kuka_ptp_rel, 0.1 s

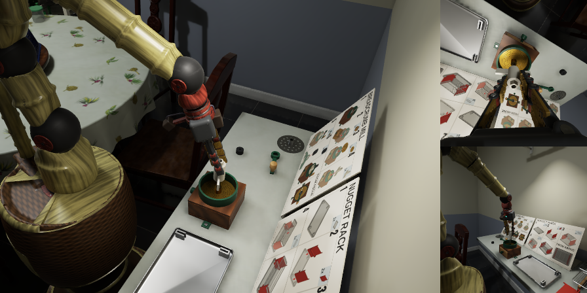R joints 57 -15 23 117 7 39 -23, 298 -374 1044, 22 -20 -95, 64 77 -1, 30. Torso joints 144. Base. Camera -180 -825 1682, 55 51 -66, 71 -70 5

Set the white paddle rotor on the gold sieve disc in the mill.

PTP_REL {A1 -0.02, A2 0.04, A3 0.26, A4 0.23, A5 0.08, A6 -0.53, A7 -0.09}
GRIP(20.0)
